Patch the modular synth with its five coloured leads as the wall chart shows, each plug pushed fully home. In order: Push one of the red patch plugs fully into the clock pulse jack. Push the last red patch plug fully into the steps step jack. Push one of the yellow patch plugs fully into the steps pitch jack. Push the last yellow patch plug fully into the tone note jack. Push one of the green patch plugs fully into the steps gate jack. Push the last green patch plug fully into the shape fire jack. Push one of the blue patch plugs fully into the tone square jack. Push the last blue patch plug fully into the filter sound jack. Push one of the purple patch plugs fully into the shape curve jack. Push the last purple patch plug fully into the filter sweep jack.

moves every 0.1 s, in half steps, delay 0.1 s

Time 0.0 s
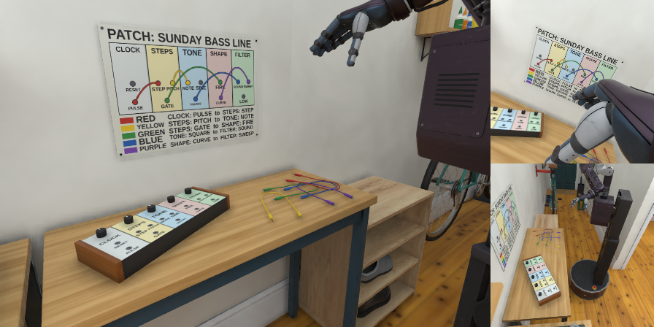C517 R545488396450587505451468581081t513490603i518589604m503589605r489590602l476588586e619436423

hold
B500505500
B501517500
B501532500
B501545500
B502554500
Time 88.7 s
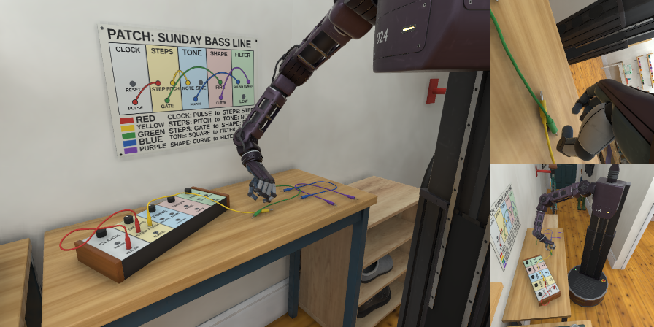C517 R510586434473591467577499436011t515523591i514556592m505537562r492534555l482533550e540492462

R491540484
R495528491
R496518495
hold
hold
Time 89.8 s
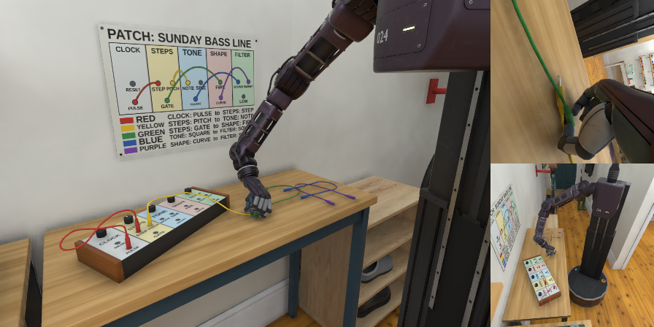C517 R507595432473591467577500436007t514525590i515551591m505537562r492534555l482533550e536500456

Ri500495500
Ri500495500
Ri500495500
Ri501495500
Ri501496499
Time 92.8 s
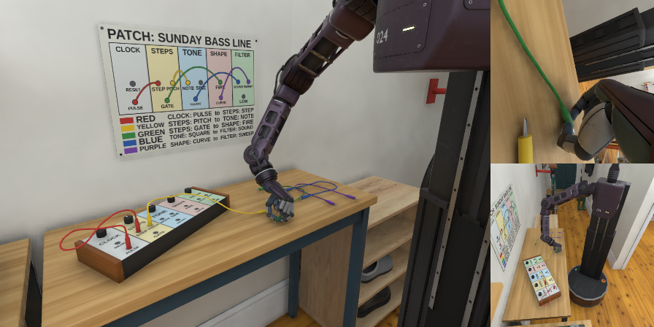C517 R524595423481591463589500454002t516526591i516543592m506538553r492536547l482535543e540497460

Rt500504498i501495497
Rt500501499i499498499
Rt500499500i499501500
Rt500497500i499503500
Rt500494501i499505500
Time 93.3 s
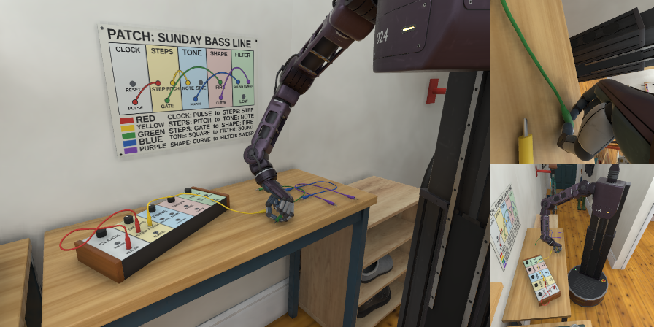C517 R523595423481591463589500454004t516525591i516544592m506538553r492536547l482535543e540497460

Rt499492499i499513499m500498503r500499503l500499503
Rt498495499i499511499m500500505
Rt498499500i499506500m500500505r500498506l500499505
R499498498t499505500m500500505r500500504l500499503
R499486498m500500504
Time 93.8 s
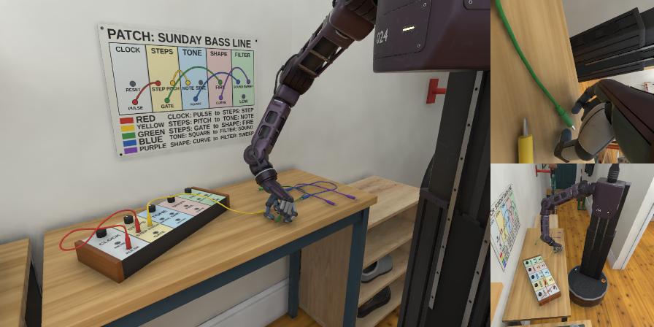C517 R524595423481591463589500454017t515518590i514556591m506537557r492535550l482534546e540497460

R496472501504504499500m500500504r500500502l500500501
R489458505512512492500l501500501
R482450510521522487500l501500501
R474456512528528481500r500500501l500500501
R469466514531532478500l500500501
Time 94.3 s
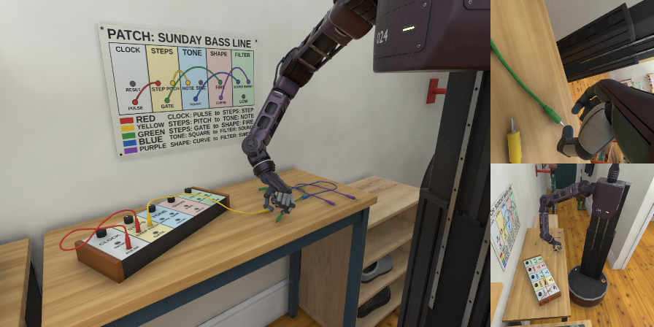C517 R521586425483595474583500444011t514523590i514556592m506537562r492535554l482533549e540489464

R467478514530534474500r500499501l500500501
R467484514529534472500
R469490514527534471500
R467492514526534469500
R469496514524534468500
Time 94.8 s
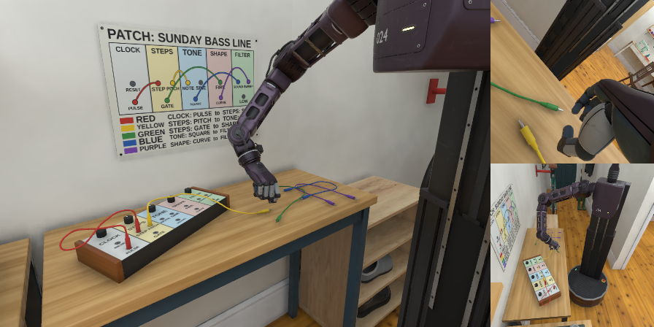C517 R513582430503600502563500423011t514523590i514556592m506537562r492534555l482533550e534489461

R469500514522534468500
R470504513519534467500
R474508512518532468500
R480510510514528471500
R485512506512522476500e465526458
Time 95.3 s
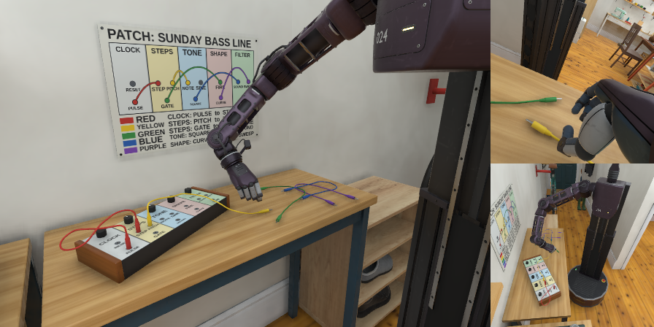C517 R507582434534593513538499407011t514523590i514556592m506537562r492534555l482533550e524495452

R490510503508516483500e471518465
R494506500503508491500e481512477
R500502500503504495500
hold
R502500499
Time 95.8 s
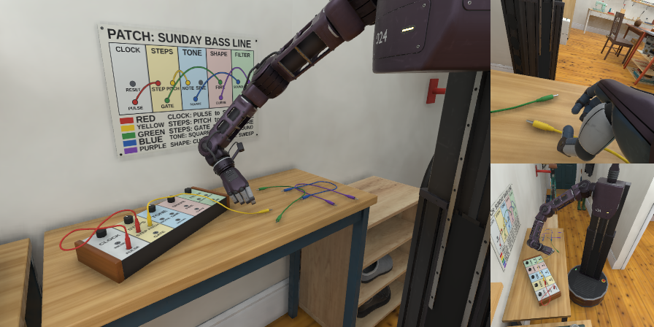C517 R505584435545588513528499404011t514523590i514556592m506537562r492534555l482533550e520498447

hold
hold
R511508501500496500500
R525518505500490500500e498504494
R535530506500486500500
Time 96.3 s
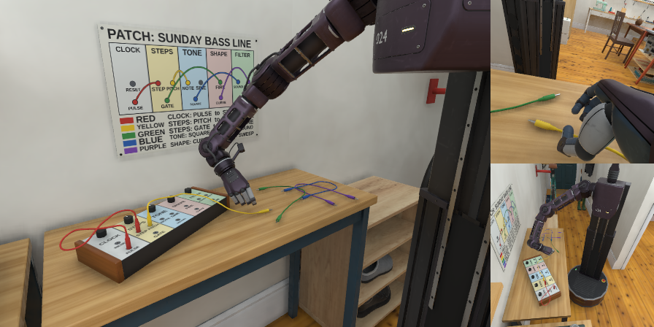C517 R506585436545588514530500404011t514523590i514556592m506537562r492534555l482533550e520498447

R535538506501486502500
R531540505501490502500
R525536505500494500500
R515526502500496500500
R506516500
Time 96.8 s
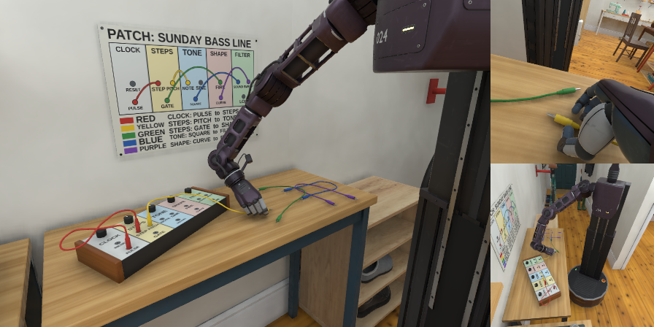C517 R514595438544588518538500408011t514523590i514556592m506537562r492534555l482533550e521505442

R502508499
hold
hold
Rt500504501i501496501
hold
R502502499i500496501
